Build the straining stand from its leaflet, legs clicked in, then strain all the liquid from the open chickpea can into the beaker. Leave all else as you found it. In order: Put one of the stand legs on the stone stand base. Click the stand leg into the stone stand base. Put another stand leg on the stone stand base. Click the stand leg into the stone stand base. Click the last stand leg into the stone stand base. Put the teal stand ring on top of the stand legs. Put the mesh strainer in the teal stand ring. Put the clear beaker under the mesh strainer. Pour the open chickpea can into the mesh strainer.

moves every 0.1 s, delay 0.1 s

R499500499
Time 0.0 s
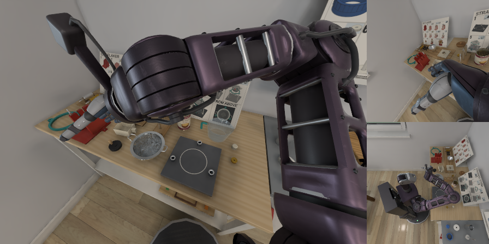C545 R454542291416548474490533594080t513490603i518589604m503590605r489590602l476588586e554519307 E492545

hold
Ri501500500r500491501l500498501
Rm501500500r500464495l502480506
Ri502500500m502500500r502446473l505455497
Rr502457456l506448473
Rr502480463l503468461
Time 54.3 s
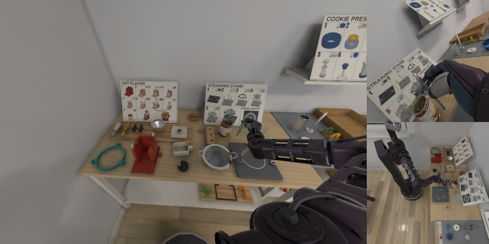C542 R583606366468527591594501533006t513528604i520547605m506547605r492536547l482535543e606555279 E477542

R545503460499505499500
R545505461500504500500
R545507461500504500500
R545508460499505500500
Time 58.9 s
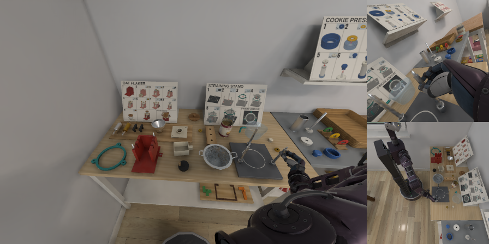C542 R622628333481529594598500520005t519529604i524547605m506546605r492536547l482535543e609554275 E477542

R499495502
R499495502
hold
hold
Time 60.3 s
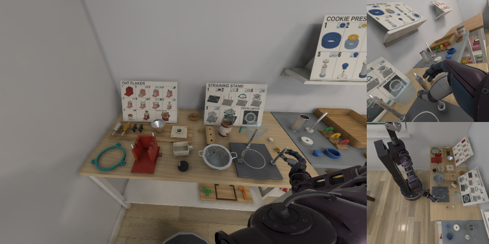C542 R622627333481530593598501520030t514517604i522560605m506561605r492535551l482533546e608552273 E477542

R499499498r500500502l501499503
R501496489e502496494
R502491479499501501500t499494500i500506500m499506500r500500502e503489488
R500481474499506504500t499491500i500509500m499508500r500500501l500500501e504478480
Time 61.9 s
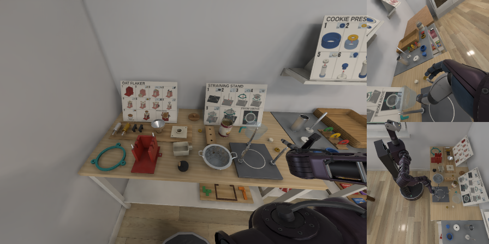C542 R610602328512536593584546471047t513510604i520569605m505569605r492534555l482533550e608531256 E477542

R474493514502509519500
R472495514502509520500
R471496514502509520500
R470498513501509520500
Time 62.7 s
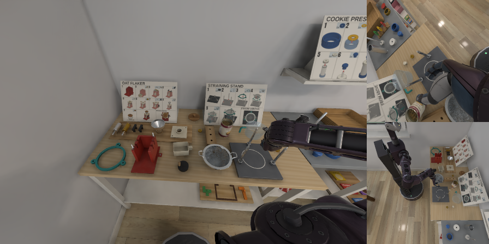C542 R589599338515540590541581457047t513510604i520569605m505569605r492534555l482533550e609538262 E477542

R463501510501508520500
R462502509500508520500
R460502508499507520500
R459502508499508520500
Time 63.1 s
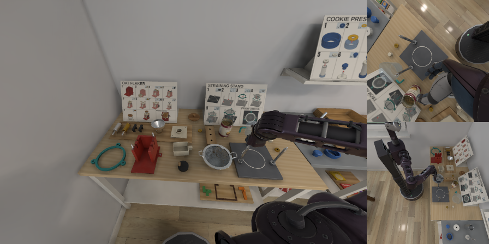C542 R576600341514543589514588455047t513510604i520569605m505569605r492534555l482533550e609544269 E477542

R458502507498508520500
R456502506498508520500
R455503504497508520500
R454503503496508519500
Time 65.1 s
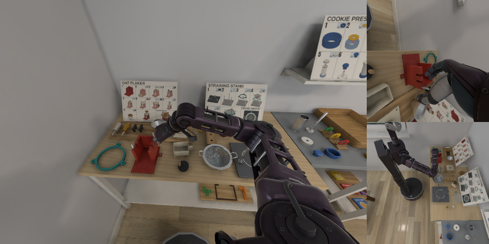C542 R478607340497585553408519465047t513510604i520569605m505569605r492534555l482533550e563580316 E477542

R439509490488515507500e449506509
R438511490488516507500e447504506
R439513491489517506500
R441517491491518504500
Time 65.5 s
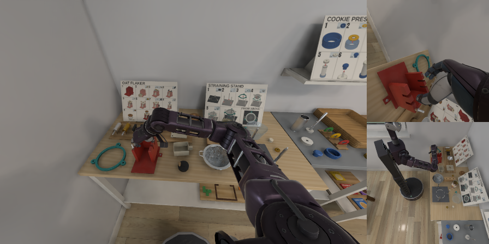C542 R455611336498592539402506482047t513510604i520569605m505569605r492534555l482533550e542583320 E477542

R443520492492519503500
R446524494493520502500
R449528496495521502500
R453533499497521501500
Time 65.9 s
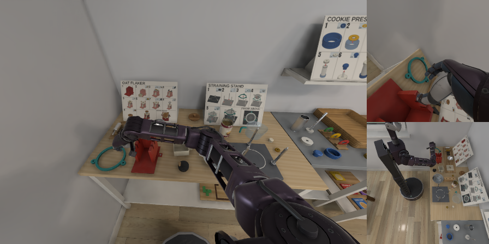C542 R434618333502596527400501505047t513510604i520569605m505569605r492534555l482533550e521588317 E477542

R458537501499521501500
R466543503500519500500e459506476
R474547505501516500500e466499481
R487543508502510500500e479496489
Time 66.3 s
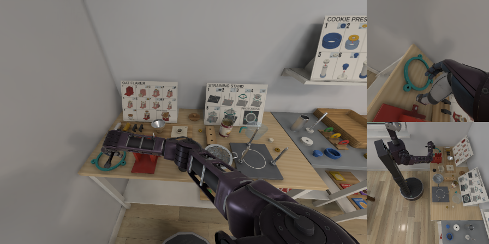C542 R418632333508597521405501532047t513510604i520569605m505569605r492534555l482533550e503592308 E477542

R497535508e490499494
R502520506e498501498
Re501501499
hold
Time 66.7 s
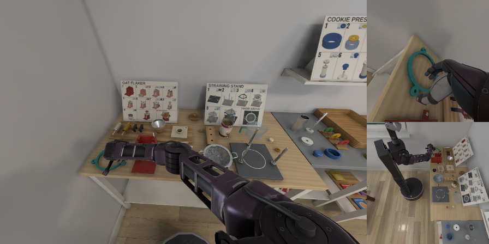C542 R414645336510597522409501540047t513510604i520569605m505569605r492534555l482533550e497591305 E477542

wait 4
R501500499
hold
hold
hold
R501508499e500500500
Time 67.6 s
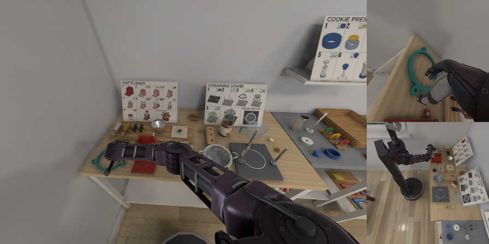C542 R415646336510597522408500540047t513510604i520569605m505569605r492534555l482533550e497591305 E477542

R502517500500501501500e499501499
R503522501e498503496
R503520501e497505495
R502517501500501500500
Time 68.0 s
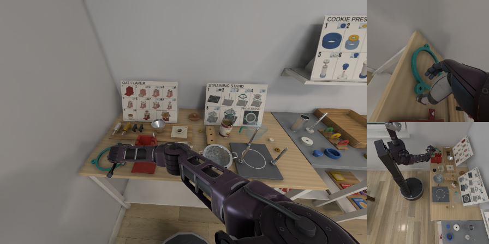C542 R415652336510597522409500541047t513510604i520569605m505569605r492534555l482533550e496592304 E477542

R501513501
R501508501
hold
hold
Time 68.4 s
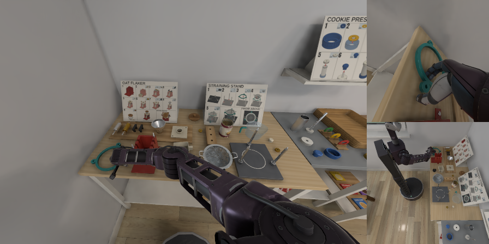C542 R416656337510597522409500542047t513510604i520569605m505569605r492534555l482533550e495593302 E477542

R500499499t500505500i500495500m500496500
hold
Rt500505500i500495500m500495500
Rt500504500i500495500m500496500
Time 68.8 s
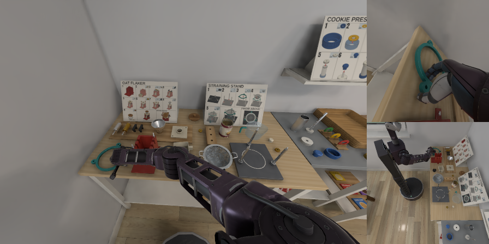C542 R416656337510597522409500542039t513513604i520565605m505566605r492534555l482533550e495593302 E477542

Rt500504500i500495500m500496500
Rt500504500i500495500m500496500
Rt500499500i500499500m501496500
Rm501496501
Rt500503499i500497499m501500500
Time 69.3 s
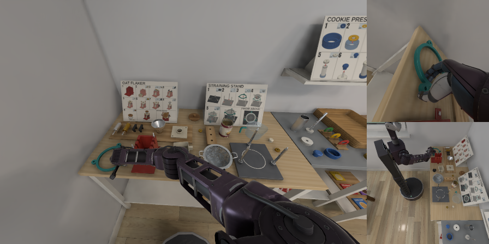C542 R416656337510597522409500542033t513515605i520562606m505560605r492534555l482533550e495593302 E477542

Rt501511498i499495499m500498499r500500499l500500499
Rt501517497i499493499m499496498r500500497l500500498
Rt501517497i499492499m499494498l501500498
Ri499491498l501500498
Ri499490498m500493498r500500498l501501498
Rr500500498
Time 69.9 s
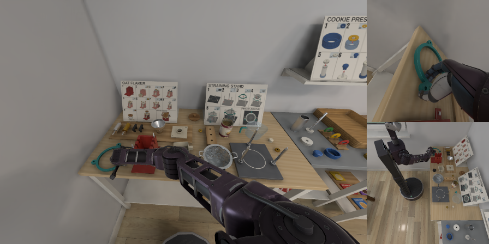C542 R416656337510597522409500542030t513518604i520561605m505560605r492534552l483533547e495593302 E477542

Rr500500498l500500498
hold
Ri499491498r500500498l500500498
R500493499
R500481499
R502466497500497500500r499501498l500501499
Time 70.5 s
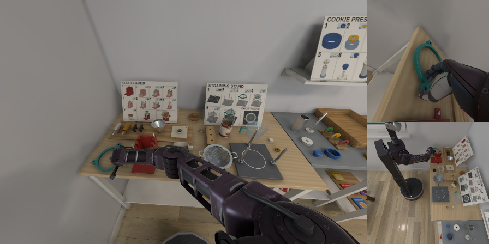C542 R416655337510597522409500542030t513518604i520561605m505560605r492534549l482533544e495593303 E477542

R505453492500491500500
R510445488500485500500
R516440486500481501500e533474530
R524441487499479501500e538471530
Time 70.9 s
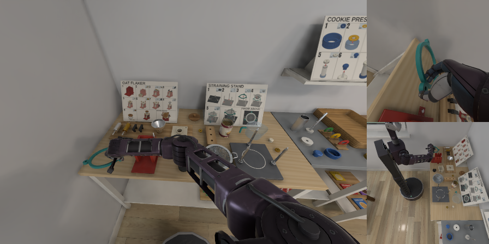C542 R418638334507597523405500530028t511518604i520561605m505558605r491535547l482534543e502588310 E477542

R532444489499478500500
R540450493499479500500t504514497i499490498m499495498r500501499l500501499
R547455497499480500500
R553463501499483500500
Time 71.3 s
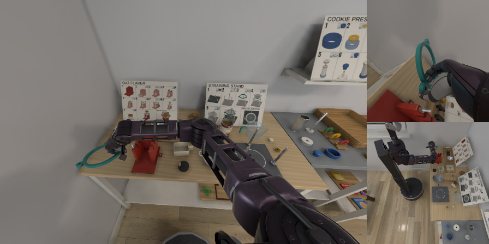C542 R430618331500597524400499504028t512518604i520561606m505558605r491536547l482535543e518578320 E477542

R558470503499485500500
R562477505499488500500
R563482507499491500500
R563487508500494500500
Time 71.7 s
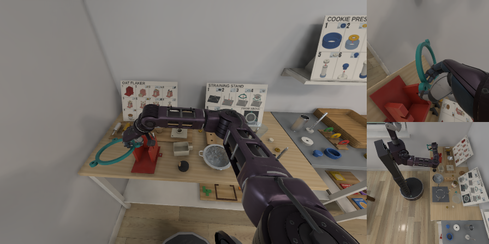C542 R452607333495597523401499485028t512518604i520561606m505558605r491536547l482535542e539572324 E477542

R563490508500496500500e561490488
R564494508500497500500e561490483
R565495508e560490478
R565497508499501500500
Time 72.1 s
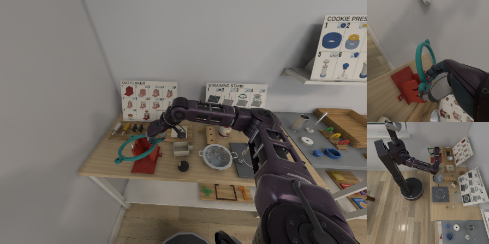C542 R475604336494597523402498480028t512518604i520561606m505558605r491536547l482535542e562568320 E477542

R564499507499502500500
R563500507499503500500
R564500507500505500500
R564501506500506500500
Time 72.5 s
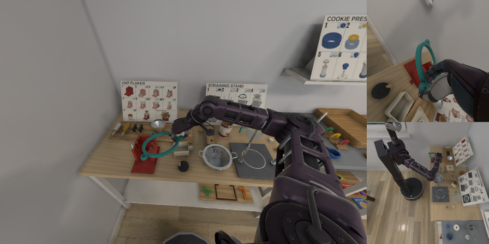C542 R500604339494597523402498483028t512518604i520561606m505558605r491536547l482535542e582565309 E477542

R564502505500507500500
R565501504500508500500
R564501503500509500500
R564501502500510500500
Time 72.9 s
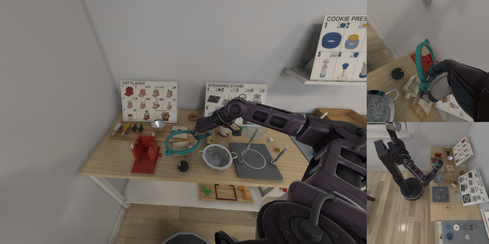C542 R524604341496597523400498492023t514522604i520558605m505557604r491536547l482535542e597560294 E477542

R564501501500510499500t500509498i499494499m500496500
R564500500500511499500t499505499m500496500
R561500499500511499500t498495503i501500502m501499502r500498509l501498508
R539500499t498495503i501501502m501499502
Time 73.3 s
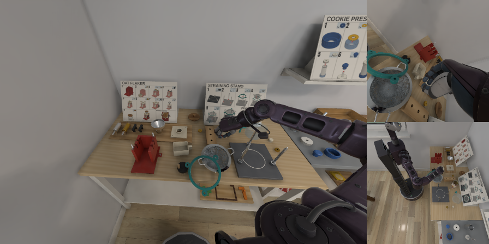C542 R548605341499597524400498506003t514534601i519549604m505551603r491536547l482535543e606553279 E477542

R516500500500503500500t499497503i501499502m501498502
Rt499502501i500495500m500496500
Rt500504500i500494500m500495500
Rt500505500i500493500m500495500
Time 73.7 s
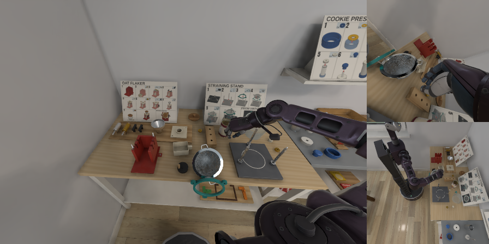C542 R556605341500597524401497510005t513531605i520547606m505549605r491534555l482533550e608549273 E477542

Rt500505500m500495500
Rm500497500
Rt500506498i499495499m500497499r500500499l500500499
Rt501512495i498493497m499494497r500500497l500500498
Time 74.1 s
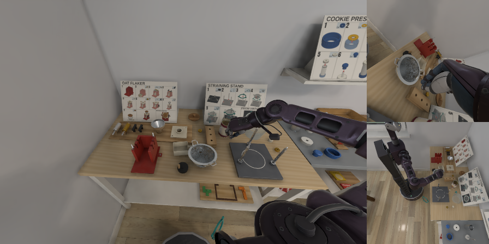C542 R556605341500597524401497510000t513535605i520543606m505544605r491534556l482533550e608550273 E477542

Rt501512495m499494497
Rt501504499i499499499m500498499l501500498
Rr500500498l501500498
Rr500500498l500500498
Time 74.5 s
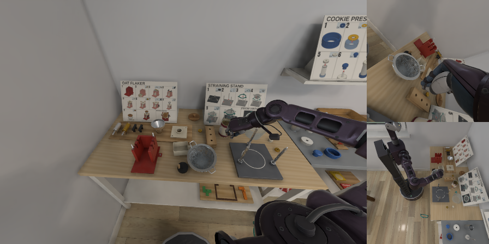C542 R556605341500597524401498510000t511535604i519540605m505542605r491534553l482533548e608550273 E477542

Rt501504498i501501500r500501498
Rr500501499
Rr500501500
Rt501505499
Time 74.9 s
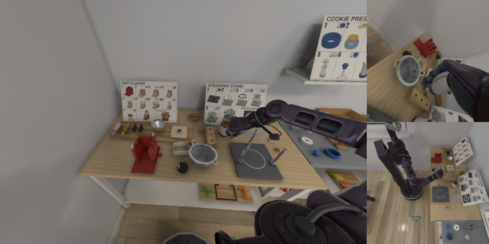C542 R556605341500597524401498510000t512535604i520540605m506542605r492535551l482533546e608550273 E477542

Rt501505499
hold
Rl500501500
hold
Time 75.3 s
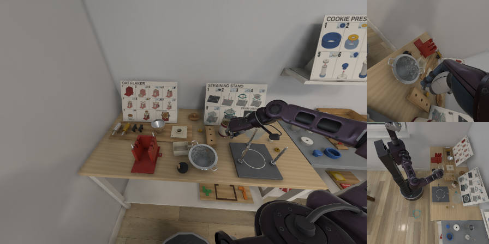C542 R556605341500597524401498510000t512535604i520540605m506543605r492535551l482533546e608550273 E477542

hold
hold
hold
hold
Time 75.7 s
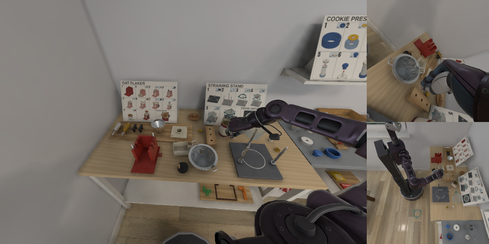C542 R556605341500597524401498510000t512535604i520540605m506543605r492535551l482534546e608550273 E477542

hold
hold
hold
hold
E512509
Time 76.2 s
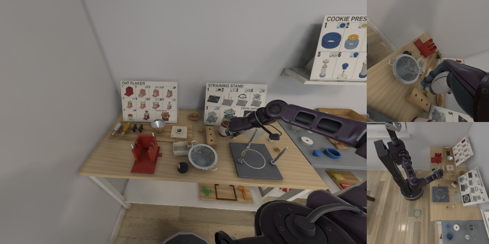C542 R556605341500597524401498510000t512535604i520540605m506543605r492535551l482534546e608550273 E477542

E538529
Rt500504498 E572554
E598574
E606580
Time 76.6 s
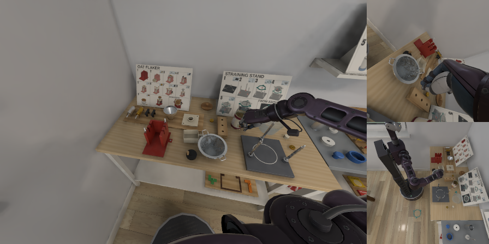C550 R574602332504597524404498527000t512535604i520540605m506543605r492535551l482534546e614547256 E487549

E592569
E561546
hold
hold
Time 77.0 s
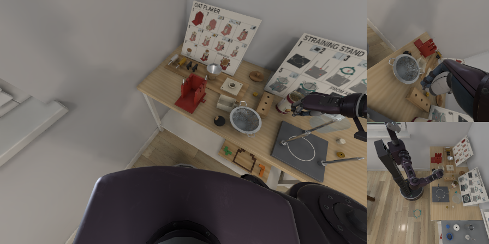C565 R605597304512597521419498559000t512535604i520540605m506543605r492535551l482534546e616542218 E507565

hold
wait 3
E498500
E486496
E462489
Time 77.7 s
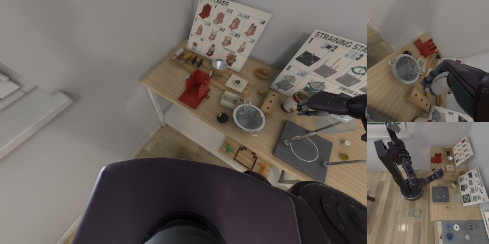C566 R607597301513597520421498561000t512535604i520540605m506543605r492535551l482534546e616542216 E509566

E431479
E399469
E371461
E350455
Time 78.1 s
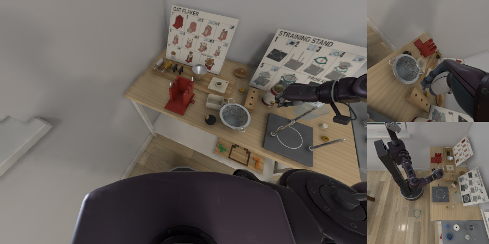C562 R589598322508597523409498542000t512535604i520540605m506543605r492535551l482534546e617543241 E496562

E338451
E335450
E342453
E358458
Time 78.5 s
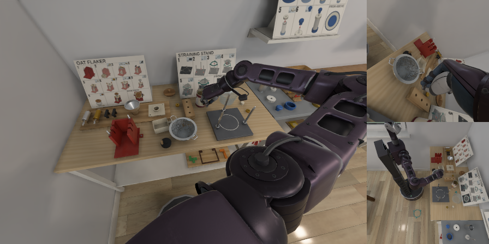C551 R518601355493597523402498479000t512535604i520540605m506543605r492535551l482534546e589546306 E459551

E381465
Rt501505499 E412474
E447484
hold
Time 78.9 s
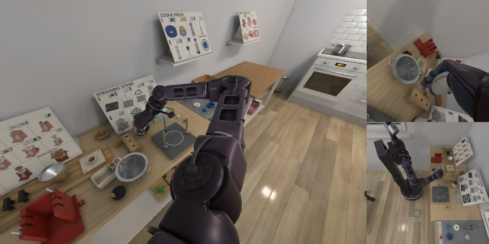C542 R451605344482597516427498432000t512535604i520540605m506543605r492535551l482534546e537550339 E428542

hold
hold
hold
hold
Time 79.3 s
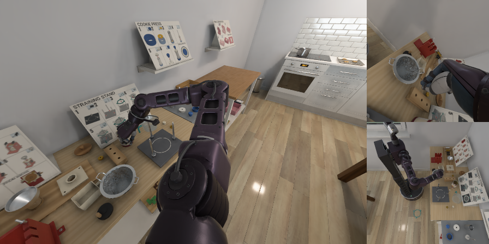C541 R441605339480597514433498425000t512535604i520540605m506543605r492535551l482534546e527550342 E423540

hold
R510503498501502497500t501504499
R522507496502503493500t500497500i502509502m500505501r500499501l501499501
R536513492502505488500t500484501i502518502m501515501r500499503l500500501
R545517489502505485500t500475501i502527501m500524501r500499503l500500501
R551521488500503483500t500478500i500521500m499518500l500500501
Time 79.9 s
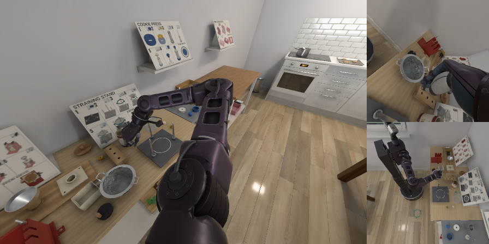C541 R448608338488598516431504428003t512531605i521547607m506548606r492534552l482533547e531548340 E423540

R553522487499501482500t501487499i498513498m499513499r500500502l500500501
R553523488498498482500i498505498l500500501
R554524488499496483500l500500501
R554524488500494485500
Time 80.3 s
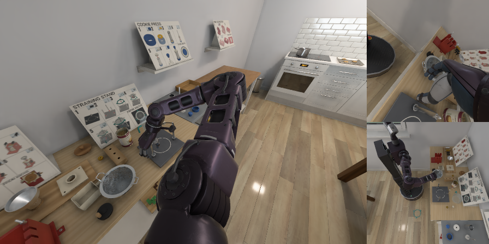C541 R468616334510598516432519429045t512510605i520568606m505568605r492534555l482534548e537541336 E423540

R554523488501493486500i500501500
R554522488501492487500l501500501
R555523488501492488500
R555522488501491489500e506492494
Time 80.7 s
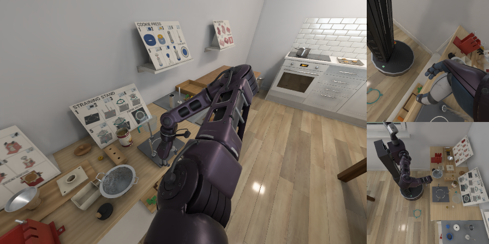C541 R490625329527595518443531424047t513509604i520569605m505569605r492534555l482534549e541536333 E423540

R555521487501490489500l500499501e504493495
R555520486501489489500e502494497
R555519486501490490500
R554517485501490492500
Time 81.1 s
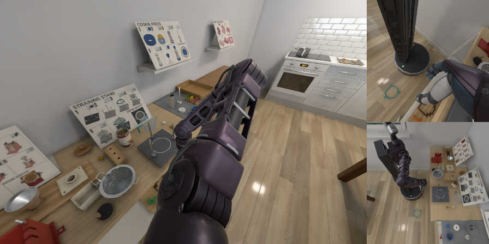C541 R511633325537590524458539418047t513509604i520569605m505569605r492534555l482533550e542533331 E423540

R553515485501490494500
R543511488501491496500
R532507492501493498500
R517504495
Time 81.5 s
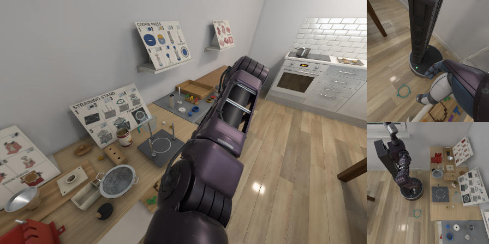C541 R531639320541586530472543414047t513509604i520569605m505569605r492534555l482533550e542531331 E423540

hold
R500500499500500499500
hold
hold
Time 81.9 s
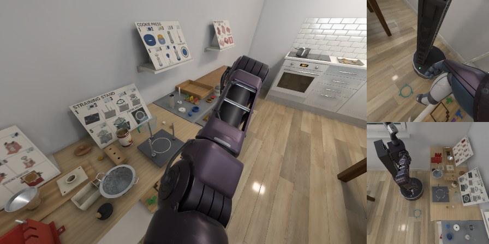C541 R536640319540586531475543413047t513509604i520569605m505569605r492534555l482533550e542530331 E423540

hold
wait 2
R497500498
hold
hold
